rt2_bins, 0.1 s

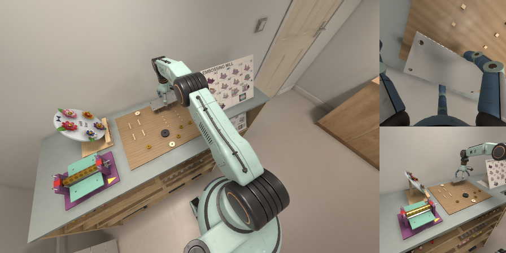R 691 4 69, 0 0 -100, -4 100 0, 130, tips 0 -110 128, 47 27 147, -48 27 147. Base. Camera 33 176 691, 50 -27 -82, -47 -88 0

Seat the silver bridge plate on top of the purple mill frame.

0 126 131 130 128 128 128 48 128 128 128 128 128 128 128 128 128 128 128 128
